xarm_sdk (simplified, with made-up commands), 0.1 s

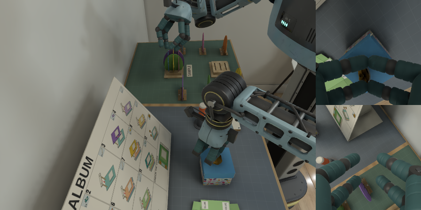R 464 -136 261, 44 37 -82, 65 -76 0, 21, tips 19 -19 131, 19 19 131, -19 19 131, -19 -19 131. L 437 188 100, 0 0 -100, -82 -58 0, 0, tips 19 6 108, 19 -7 109, -19 -8 109, -19 5 108. Base. Camera 612 460 600, -10 -70 -71, -97 22 -8
right.set_servo_cartesian([463.5, -136.2, 260.8, 179.8, -35.4, 40.6])
right.set_gripper_position(163)
right.move_thumb(18.5, -18.5, 130.6)
right.move_index(18.6, 19.1, 131.1)
right.move_middle(-18.6, 18.8, 131.1)
right.move_ring(-18.6, -18.7, 130.6)
left.set_servo_cartesian([437.0, 187.5, 99.6, 179.9, -0.2, -54.9])
left.set_gripper_position(0)
left.move_thumb(18.6, 6.4, 108.4)
left.move_index(18.6, -6.8, 108.7)
left.move_middle(-18.6, -7.9, 108.7)
left.move_ring(-18.6, 5.2, 108.5)
base.move(0.0, 0.0, 0.0)

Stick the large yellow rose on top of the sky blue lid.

right.set_servo_cartesian([463.6, -136.1, 260.8, 179.8, -35.4, 40.6])
right.set_gripper_position(165)
right.move_index(18.6, 19.3, 130.5)
right.move_middle(-18.6, 19.8, 131.0)
right.move_ring(-18.6, -18.2, 130.5)
left.set_servo_cartesian([432.7, 184.8, 97.0, 180.0, -0.2, -54.9])
left.move_thumb(18.6, 5.6, 107.9)
left.move_index(18.6, -5.2, 107.7)
left.move_middle(-18.6, -6.0, 107.3)
left.move_ring(-18.6, 3.7, 107.2)
base.move(0.0, 0.2, 0.0)
